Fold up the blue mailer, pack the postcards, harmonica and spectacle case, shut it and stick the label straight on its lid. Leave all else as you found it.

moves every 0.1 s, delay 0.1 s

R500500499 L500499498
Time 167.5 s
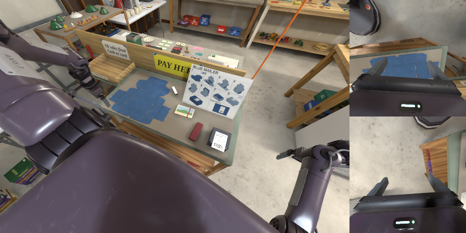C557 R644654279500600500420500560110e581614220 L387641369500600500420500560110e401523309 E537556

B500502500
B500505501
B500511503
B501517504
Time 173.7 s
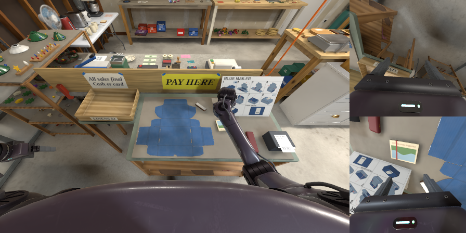C555 R575648364531590531412540474078e579616264 L342643297505593536406516471089e374528225 E500555

R468484522518478476500e525476522 L538501554526477493466
R468483521518478476500e514476528 L539503549524479492500
R466481520519477475500e506476532 L542507542513486490500
R466481518519477474500e498479529 L548511535500495488500
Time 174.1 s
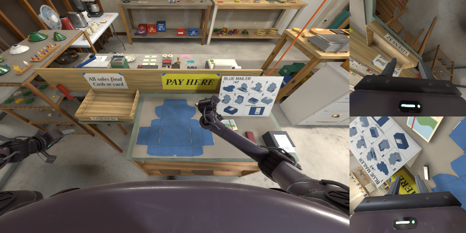C556 R558640375544555571451581467039e591603276 L361645323497571570425545451047e371539226 E500555

R468484517519477474500 L554514529489504486500
R472487515519477475500 L559518523482510484500
R479491511518477476500 L561518519478512483500
R485496508516478480500 L562517516477512483500
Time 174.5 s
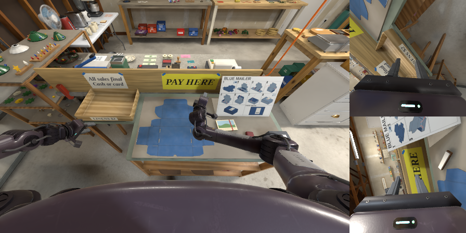C556 R546634382532520593491598481039e589599282 L382652335515580558432551448040e370549234 E500555

R497507506506479499500 L562517515478512484500
R508518503493479519500 L562517515478513484500
R522527498486480529500e548475478 L561516515479514486500
R534534493483480532500 L561516515482515491500
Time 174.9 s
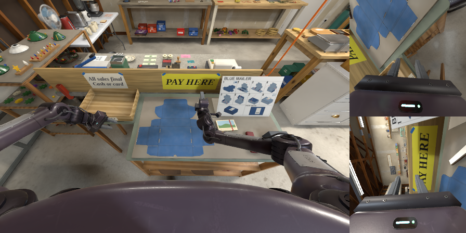C556 R544639385496512599493599488039e605592276 L412660344548586519434549443040e380571265 E500555

R539536491482480532500 L557517518492518503500e548513565
R538537489482480531500 L553518521502522515500e545503552
R529533487483480531500 L549519523507525520500
R517528486482482530500 L549519524508525521500
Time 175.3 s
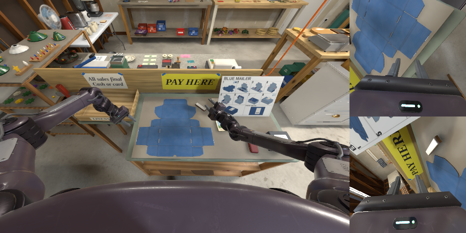C556 R558653382463525589462583460039e613586269 L433668352545589499419540457040e394574284 E500555

R507522489478498521500 L549519525509525521500
R502518492472514510500 L546518524508524520500
R497515491469521503500 L529510515506515513500
R494514490468523501500e502487509 L510502504
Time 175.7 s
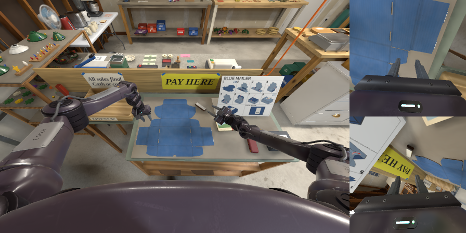C556 R563665377453543577437545437039e614585267 L456676364512599499401512499040e424575302 E500555

R489512490468523501500
R484511489468523502500
R483512488468523502500
R483511488468523502500
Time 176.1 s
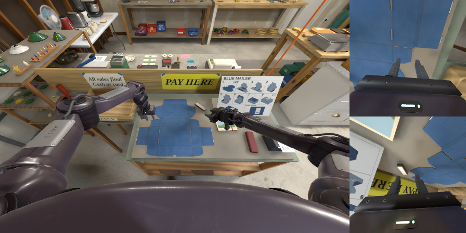C556 R558671373477577560415514449039e610583276 L457677365510599500401510500040e425575303 E500555

R482511487468523502500
R480510486468523502500e449504542
R480507485471520502500e445499541
R481505486474517502500e444493537
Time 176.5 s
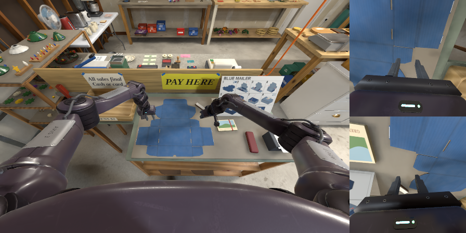C556 R550676368489596524402494480039e591585291 L457677365510599500401510500040e424575302 E500555

R484504487478515502500e443489533
R491500492487510501500e461491520
hold
hold
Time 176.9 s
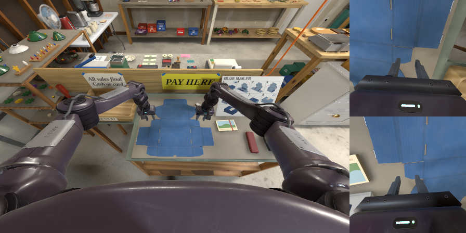C556 R546677364489599501401489500039e579582299 L457677364510599500401510500040e425575302 E500555

hold
hold
hold
R498499497 L499499497
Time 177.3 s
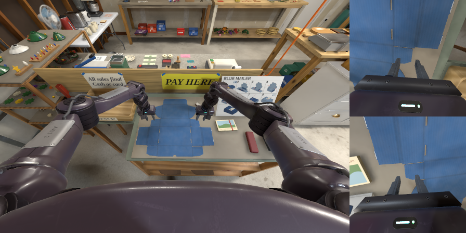C556 R546677364489599500401489501039e578582299 L457677365510599500401510500040e424575302 E500555

L499498496
L499498497
hold
hold
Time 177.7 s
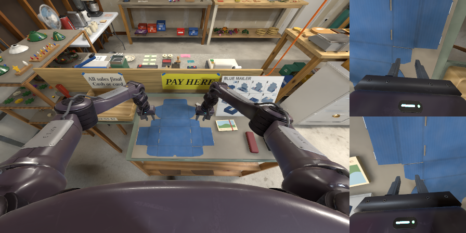C556 R545677364489599500401489501039e578582299 L457677364510599500401510500040e423575302 E500555

R499509498 L500510498500501500500
R497519498500500499500 L500521499
R497522497 L501523499
R497518498 L502518498
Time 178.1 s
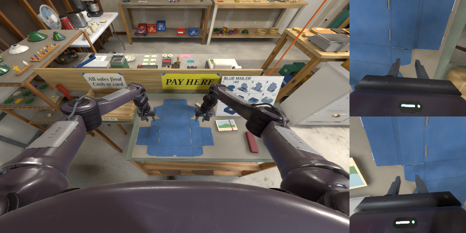C556 R544683364490599500401490501039e572584299 L457683365510599500401510501040e430579302 E500555

R499510497 L502509497
L500502497
R500498497
hold
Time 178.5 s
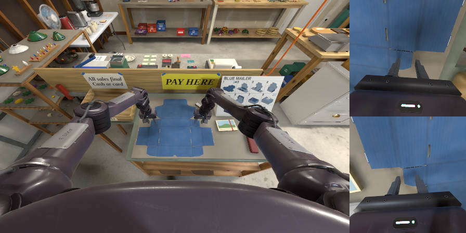C556 R544687364490599500401490501039e570585299 L458687365510599500401510501040e433581302 E500555

hold
hold
hold
hold
R501498496 L500498495
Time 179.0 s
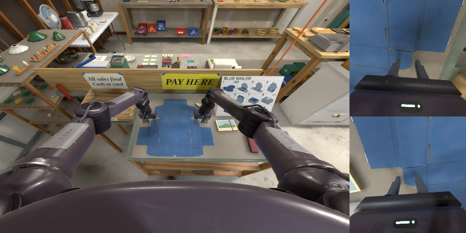C556 R544687364490599500401490500039e570585299 L458687365510599500401510501040e433581302 E500555

hold
hold
R499498497
hold
